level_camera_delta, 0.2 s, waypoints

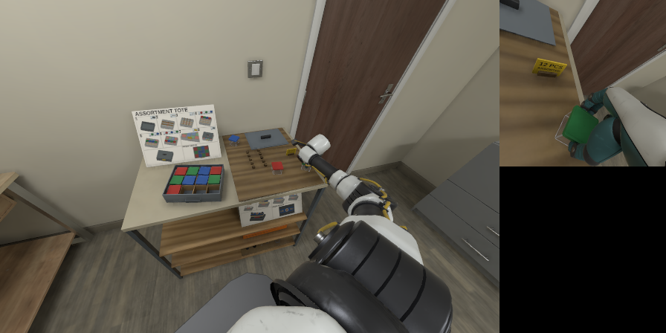R 318 613 665, 0 100 0, 39 0 92, 44, tips 15 19 124, 23 78 126, 6 78 125, -10 40 63, -21 39 57. Base. Head -40 43. Camera 661, 0 69 72, 100 0 0

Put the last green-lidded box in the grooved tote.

R500481500500500500486t501513498i500490499m500493499r500500498l501501498
